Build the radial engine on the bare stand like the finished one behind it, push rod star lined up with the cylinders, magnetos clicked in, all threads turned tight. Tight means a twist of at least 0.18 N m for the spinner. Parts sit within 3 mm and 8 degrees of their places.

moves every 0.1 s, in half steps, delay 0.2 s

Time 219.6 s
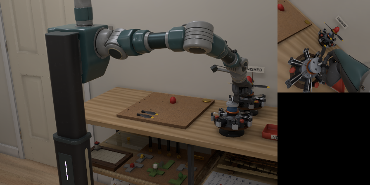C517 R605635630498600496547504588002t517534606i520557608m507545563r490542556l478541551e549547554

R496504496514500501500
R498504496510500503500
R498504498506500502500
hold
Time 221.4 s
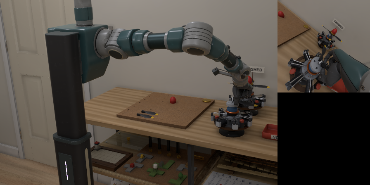C517 R605636629497600507547495588010t517529606i519564608m507544565r490542558l478541552e548548553

R498494502t500497500m500500504r500499505l500500503
R498486500t500499500m500500503r500500504l500500503
R496476500t500502500
R490458505t500503500l500500502
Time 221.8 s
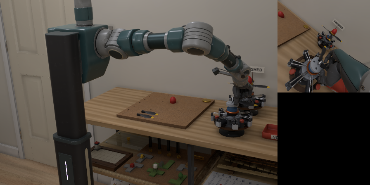C517 R605636629497600507547495588015t517525606i518566608m507543573r490540564l478539557e548548553

R481440513r500500501
R454442531500502498500
R422460550
R407488559l501500500
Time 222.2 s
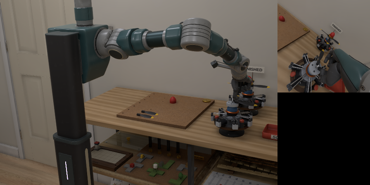C517 R603627630497600507547495588012t517528606i518566608m507543574r490540566l478539559e546544551

R416510554
R422522550500502500500
R422526550
R416528552
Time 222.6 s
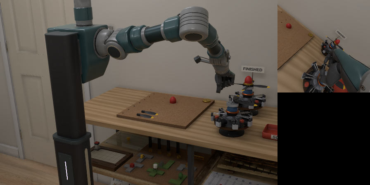C517 R586625641498600507547495588012t517528606i518566608m507543574r490540566l479539559e545536553

R414530554500502498500
R403534561
R395538568500502496500
R388540572
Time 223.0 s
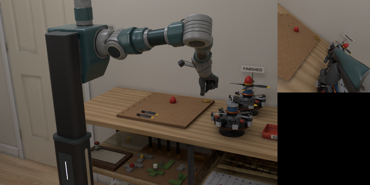C517 R570631652499600506548495587012t517528606i518566608m507543574r490540566l479539559e548542555

R386540572500502498500
R386540572500502498500
R386540572
R386542572498502498500e503630592
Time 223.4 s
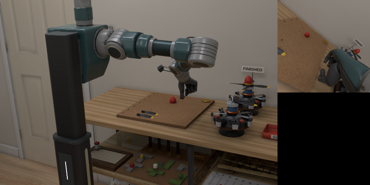C517 R550638664500600507549494587012t517528606i518566608m507543574r490540566l479539559e555562563

R384542569498502496500
R384540571
R386540570
R393538564e452594599
